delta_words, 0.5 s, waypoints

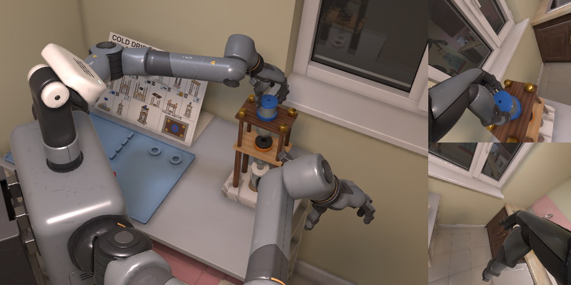R 285 980 733, 0 100 0, 92 0 40, 96, tips 17 -13 122, 29 106 123, 6 107 125, -18 107 121. L 197 1117 1245, 0 100 -1, -91 -1 -41, 47, tips 16 -12 123, 26 -76 125, 6 -75 125, -14 -43 56. Base. Camera 2315, 2 72 69, 100 -3 0

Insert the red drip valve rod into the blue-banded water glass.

R right 0 L up 27 open 22t501508500i501487500m500486500r500501506 B500500500
